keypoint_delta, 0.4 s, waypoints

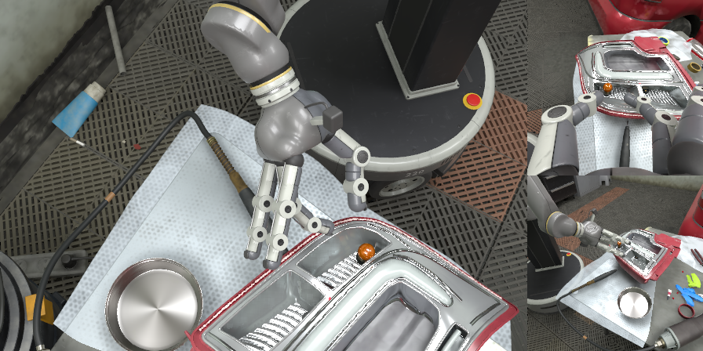R 95 709 252, 45 59 -67, -78 -10 -61, 34, tips 0 -32 176, 30 125 157, 0 25 178, -30 125 157. Camera 893, -1 92 39, 100 1 0

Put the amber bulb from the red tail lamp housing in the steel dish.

R538517471490508500504509509t500504500i500500500m500500500r500500500
